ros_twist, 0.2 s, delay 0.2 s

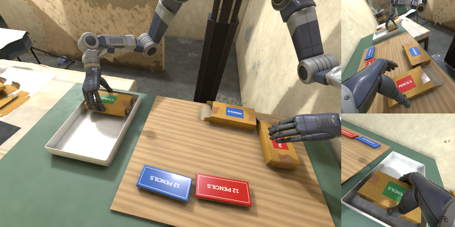R 456 -445 50, 2 34 -94, 100 2 3, 87, tips 15 -4 125, 21 98 126, 4 98 125, -13 97 122, -28 103 103. L 519 243 113, -29 -2 -96, -7 100 0, 96, tips 15 12 123, 21 -106 124, 4 -106 126, -13 -107 122, -28 -101 104. Base. Camera 919 -87 547, -67 -12 -74, -20 98 3

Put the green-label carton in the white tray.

right_twist: {linear: {x: -0.001, y: 0.002, z: -0.008}, angular: {x: 0.00, y: 0.00, z: 0.00}}
right_gripper: {position: 0.074}
right_thumb: {thumb_x: -0.002, thumb_y: -0.056, thumb_z: -0.008}
right_index: {index_x: 0.001, index_y: 0.042, index_z: -0.007}
right_middle: {middle_x: -0.003, middle_y: 0.018, middle_z: -0.001}
right_ring: {ring_x: 0.000, ring_y: 0.012, ring_z: 0.002}
right_little: {little_x: 0.000, little_y: 0.000, little_z: 0.000}
left_twist: {linear: {x: 0.000, y: 0.000, z: 0.000}, angular: {x: 0.00, y: 0.00, z: 0.00}}
left_gripper: {position: 0.096}
left_thumb: {thumb_x: 0.000, thumb_y: 0.000, thumb_z: 0.000}
left_index: {index_x: 0.000, index_y: 0.000, index_z: 0.000}
left_middle: {middle_x: 0.000, middle_y: 0.000, middle_z: 0.000}
left_ring: {ring_x: 0.000, ring_y: 0.000, ring_z: 0.000}
left_little: {little_x: 0.000, little_y: 0.000, little_z: 0.000}
cmd_vel: {linear: {x: 0.000, y: 0.000}, angular: {z: 0.00}}
